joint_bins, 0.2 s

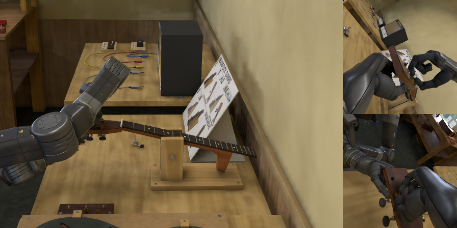R joints 112 15 -83 67 131 -91 -67, 498 6 195, 0 -1 -100, -57 82 -1, 2, tips 18 34 106, 18 57 108, 7 45 62, -10 43 56, -22 42 51. L joints 43 3 -70 114 107 100 -23, 484 6 173, 93 -24 28, -25 -97 1, 5, tips 14 -33 124, 16 -60 125, 7 -45 63, -11 -43 56, -22 -42 51. Torso joints 176. Base. Camera 295 -1468 865, 28 88 -39, 96 -29 2

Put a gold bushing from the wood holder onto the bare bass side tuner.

140 153 111 173 108 185 214 1 128 128 128 128 128 128 128 128 128 128 128 128 128 128 128 127 129 128 127 128 128 129 0 128 128 128 128 128 128 128 128 128 128 128 128 128 128 128 129 128 128 128
